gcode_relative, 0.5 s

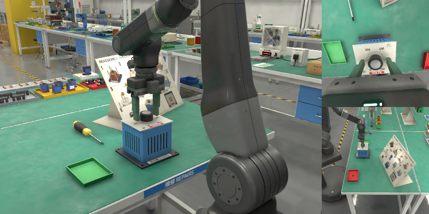R 364 -307 137, 0 0 -100, -58 -82 0, 65. Base. Camera 86 553 469, 25 -91 -32, -96 -26 1

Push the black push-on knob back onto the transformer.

G91 G1 X-8.4 Y5.1 Z40.6
